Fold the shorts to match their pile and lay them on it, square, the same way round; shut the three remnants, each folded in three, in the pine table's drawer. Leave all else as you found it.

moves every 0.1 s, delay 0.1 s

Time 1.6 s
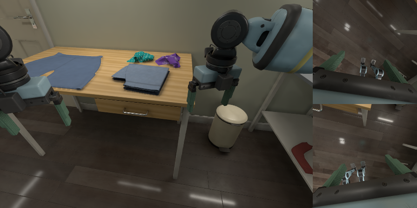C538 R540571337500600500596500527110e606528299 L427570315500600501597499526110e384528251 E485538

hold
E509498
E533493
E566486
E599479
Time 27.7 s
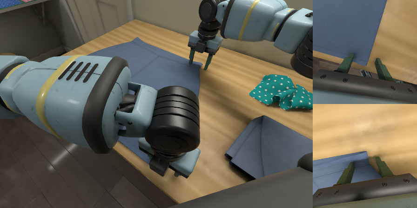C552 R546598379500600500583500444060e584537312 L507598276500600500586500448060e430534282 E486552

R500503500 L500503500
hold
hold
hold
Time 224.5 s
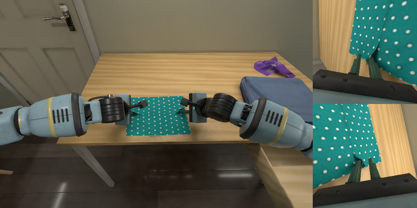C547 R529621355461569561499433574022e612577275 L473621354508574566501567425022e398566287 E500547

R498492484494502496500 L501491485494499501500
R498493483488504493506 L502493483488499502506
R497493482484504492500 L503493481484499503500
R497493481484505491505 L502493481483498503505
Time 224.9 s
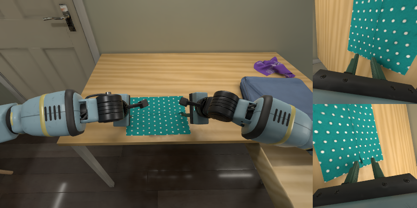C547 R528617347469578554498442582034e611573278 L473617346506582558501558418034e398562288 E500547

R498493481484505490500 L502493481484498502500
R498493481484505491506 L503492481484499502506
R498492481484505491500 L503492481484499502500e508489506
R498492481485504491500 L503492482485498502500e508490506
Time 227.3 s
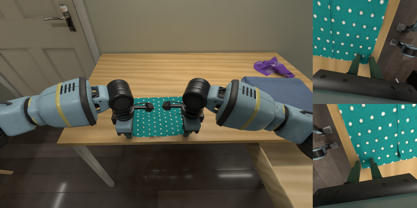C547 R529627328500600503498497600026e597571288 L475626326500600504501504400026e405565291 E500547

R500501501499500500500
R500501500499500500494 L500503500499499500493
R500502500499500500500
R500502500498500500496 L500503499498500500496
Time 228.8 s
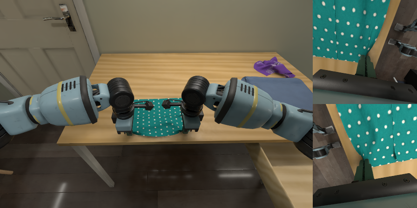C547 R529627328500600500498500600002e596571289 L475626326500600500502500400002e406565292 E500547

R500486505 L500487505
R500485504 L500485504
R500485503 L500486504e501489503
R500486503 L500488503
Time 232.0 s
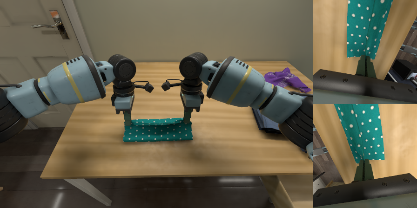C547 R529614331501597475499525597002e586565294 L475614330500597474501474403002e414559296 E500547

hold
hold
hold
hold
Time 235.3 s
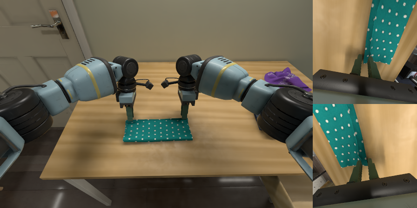C547 R529622344501596471499529596017e573561298 L474622342501596471501471404017e426562298 E500547

R500487500510500501500e523491498 L499487500510500501500e481490499
R500476491510500501508e532486496 L500477490510500501515e474485497
R501470485510501500500 L500471486510500500500
R500473485510500500500 L500473486509500500500
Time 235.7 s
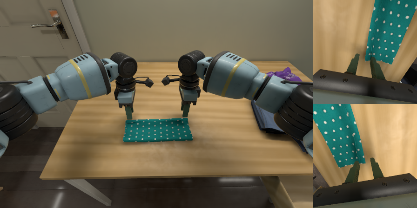C547 R529617344500599486498514599033e583558296 L474617342500599486501486401033e418558297 E500547

R500483491506500500500 L500483491506500500500
hold
hold
hold
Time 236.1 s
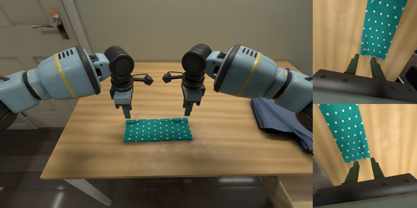C547 R529609341500600495499505600033e590555295 L474609338500600496501496400033e411554296 E500547

hold
hold
hold
R499500499
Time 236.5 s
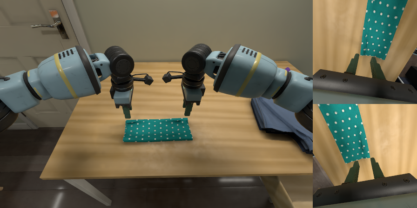C547 R529609341500600495499505600033e590555295 L474609338500600495501495400033e411554296 E500547

hold
hold
hold
R501501498500508500500 L500501499500492500500
R501502497500516500503 L499502497500484500503
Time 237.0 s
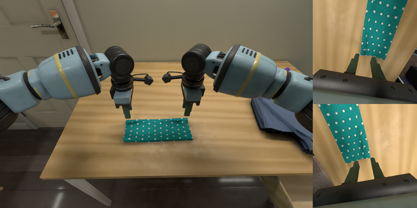C547 R529609340500600495500505600033e590555295 L474609338500600495502495400033e411555296 E500547

R501503496500519500500 L499503496500481500500
R501503495500519501500 L499503495499481499500
R501504495499519501500 L499504495499481499500
R501503496499519500500 L499504496500481500500e495501498
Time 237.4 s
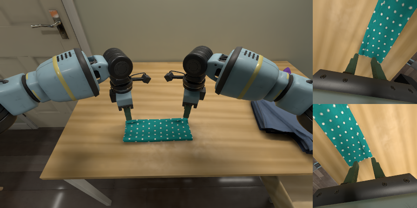C547 R530610338498600495528506596036e592557294 L474611337502600494530494405036e409557295 E500547

R500503496500519500500 L500503496500481500500e495499498
R501503496500519500504 L499502496500481500503
R501503495500519501500e506500498 L499503496500481500500
R501503496500519501505 L499503496500481499500
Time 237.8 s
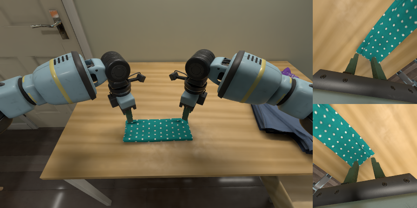C547 R530612337497600495551506586036e594558293 L474612335504600495553494415039e408557294 E500547

R501503496499519500500 L499503496499481499500
R500503495499519500500 L499503496499481500503
R501503496500519500500 L499503496500481500500
R501503496500519501500 L499503496500481500500
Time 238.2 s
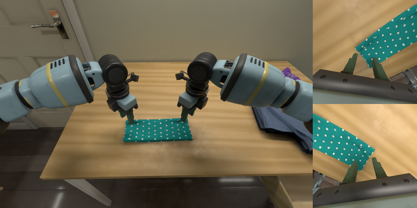C547 R530613334495600496575507566041e596559292 L473613333506600496577493436042e405559293 E500547

R501503496500519501500 L499503496500481500500
R501503496499519500504 L499503496500481500500
R501503496499519500500 L499503496500481499500
R501503496500519500500 L499503496500481499504e495501498
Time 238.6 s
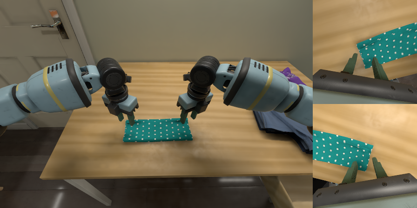C547 R530614333493600497589508545045e598561291 L473614332507600498590493457042e403560292 E500547

R501503496500519500500e506500497 L499503497499481500500e496500498
R501503495500519501500 L499503497499481500500
R501502496500519501500 L499503496500481500500
R501503496499517500503 L499503496500483500500
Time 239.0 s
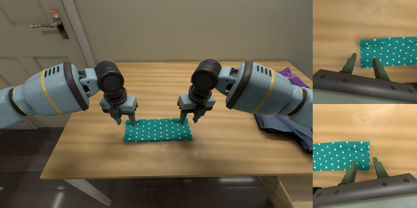C547 R531615331492600499598508518045e600561289 L472615330508600499598492484046e402561291 E500547

R500502498499511500500 L499502498500489500500
R500501499500504500500
L500500500
hold
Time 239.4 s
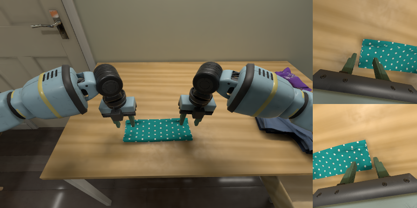C547 R531616330491600500600509501048e601563288 L472616329509600500600491501046e401562290 E500547

hold
hold
R500514501 L501514500
R500526502 L502526501
R500527501 L501527501
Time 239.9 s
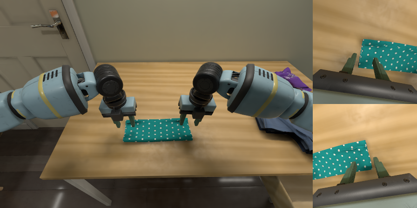C547 R531618331491600500600509501048e601564289 L472618329509600500600491501046e401563290 E500547

R500517501 L500517501
R500509499 L500508500
L500503499
hold
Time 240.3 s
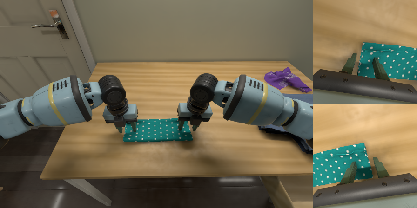C547 R531626331491600500600509501048e600568288 L472626330508600500600492501046e402567289 E500547

hold
R500501501
R500502501
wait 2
R499502501500500501494 L502502499499500499495
R498502501500500501488 L503502499499500498490
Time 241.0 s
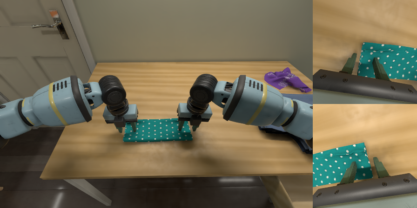C547 R531626331492600500600508501046e600568288 L472626330508600501600492501046e402567289 E500547

R496502500500500502500 L505502500
R494501500500500502494 L505502500500500497493e500499501
R495502500500500502500e500499501 L506502500
R495501500500500502492 L505502499500500497492
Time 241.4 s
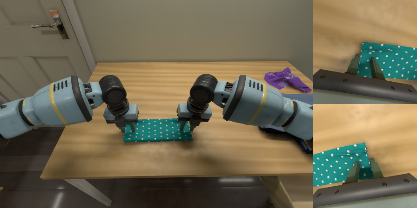C547 R530626331491600500600509501031e600568288 L473626330510600500600490501030e402567290 E500547

R495501500500499503500 L506502499
R496501500500499502494 L505502500500500498494
R497501500500500502500 L506502500500501498500
R497501500500500502494 L505502500500501498494
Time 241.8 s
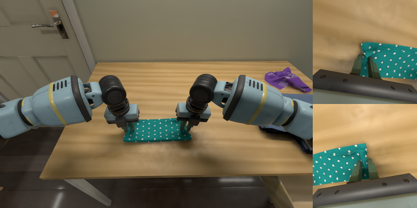C547 R529626330488599500599512502018e600567288 L475626330512599501599488502017e402567289 E500547

R497501500 L505502500499500497500
R497501500500500501496 L503502500499500498496
R496501500500500502500 L503502500500500498500
R497502500 L503502500
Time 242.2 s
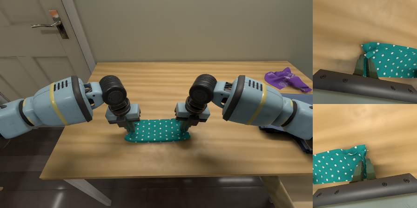C547 R527626330486599500599514502008e600568288 L476626330514599500599486501009e402567289 E500547

hold
hold
R500502501
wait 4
R500502500
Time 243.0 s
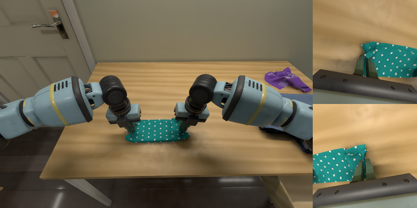C547 R527626331485599500599515502008e600568288 L477626330515599501599485501009e402567289 E500547

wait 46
R500495500499500505500 L501495500500500494500
R501488500499500510500 L501488500500500489500
R502483501500500513495 L499484500500500487500
R501482500500500513500 L499483500500500487500
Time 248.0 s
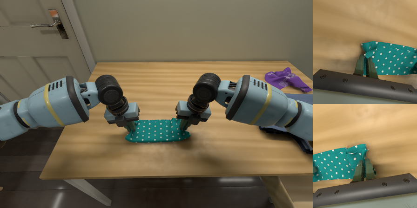C547 R527624330478597500597522501007e602568286 L477623329523597501597477501008e399568287 E500547

R501482500500500513500 L499483500500500487500
R501483500500500512500 L499484500500500488500
R501490500 L499490500500500493500
R500497500500500502500
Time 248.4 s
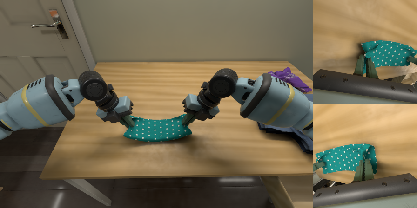C547 R527615330459591500591541501003e610569281 L476615329542591501591458501008e391569283 E500547

hold
hold
hold
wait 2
R500506500500500499500 L500506500500500503500
